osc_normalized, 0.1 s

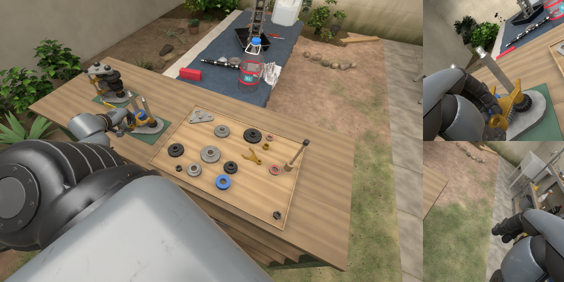R 486 -380 331, 0 0 -100, 100 0 0, 96, tips 17 -13 122, 29 106 123, 6 107 125, -18 107 121. L 239 643 135, 22 11 -97, -78 -58 -24, 14, tips 16 -32 122, 25 -65 124, 6 -61 123, -13 -42 56. Base. Head 43 54. Camera 103 50 720, 43 40 -81, 68 -73 0

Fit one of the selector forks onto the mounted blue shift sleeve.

[0.000, 0.000, 0.000, 0.000, 0.000, 0.000, -1.00, 0.000, 0.000, 0.000, 0.000, 0.000, 0.000, 0.000, 0.000, 0.000, 0.000, 0.000, 0.000, -0.034, 0.117, -0.069, 0.005, -0.009, 0.029, 1.00, 0.000, 0.000, 0.000, 0.000, 0.000, 0.000, 0.000, 0.000, 0.000, 0.000, 0.000, 0.000, 0.000, 0.000, 0.000, 0.000, 0.000]
